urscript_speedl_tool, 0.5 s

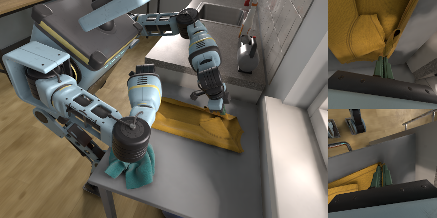R -3 602 747, 14 88 45, 27 -47 84, 6. L 293 562 625, 49 86 14, 29 -31 91, 2. Base. Camera 1437, 5 67 74, 100 -8 0

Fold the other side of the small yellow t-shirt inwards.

speedl(in_tool([-0.001, -0.013, -0.002, -0.14, 0.00, 0.00]), a=5) # right
rq_move(239) # right
speedl(in_tool([0.007, -0.066, 0.013, -0.08, 0.00, 0.05]), a=5) # left
rq_move(255) # left
set_base([0.000, 0.000, 0.000])
